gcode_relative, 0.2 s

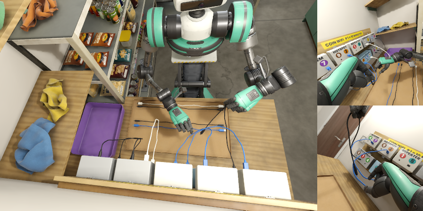R 533 -21 202, 53 39 -76, 62 44 65, 9, tips 15 30 125, 15 64 126, 6 43 74, -10 40 66, -21 40 59. L 451 126 349, -4 -51 -86, -68 64 -35, 0, tips 6 -49 121, 18 -42 122, 6 -45 63, -10 -43 56, -22 -42 51. Base. Camera 770 -41 1034, -40 -16 -90, -9 99 -14

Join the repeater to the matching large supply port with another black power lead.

T1 G91 G1 X0.8 Y0.4 Z-0.6 A0.2 B-0.4 C-0.2 S8.9
T2 G91 G1 X0.0 Y0.0 Z0.0 A0.0 B0.0 C0.0 S0.3
